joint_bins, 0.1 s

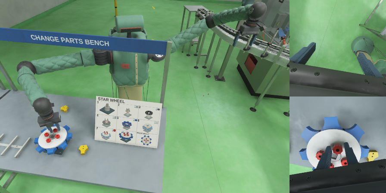R joints 91 76 -87 110 -89 93 -161, 677 -512 118, 0 0 -100, -25 97 0, 33. L joints 35 119 -11 98 119 -112 2, 418 738 514, 0 0 -100, 0 -100 0, 110. Torso joints 582. Base. Camera 1390 -73 970, -74 12 -66, 14 99 3

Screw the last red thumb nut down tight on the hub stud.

128 128 128 128 128 128 132 0 128 128 128 128 128 128 128 255 128 128 128 128
